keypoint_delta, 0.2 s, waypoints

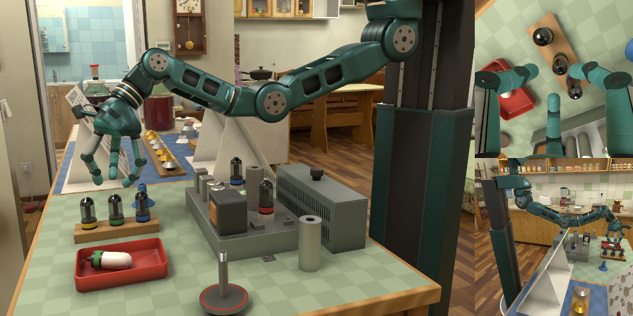R -259 248 812, -17 98 -4, 68 15 72, 44, tips 0 -30 152, 26 15 153, -26 15 153. Base. Camera 1215, 0 25 97, 100 2 0

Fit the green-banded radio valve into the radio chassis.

R495503509500500497510501500t500499500i500500500m500500500 B500500500
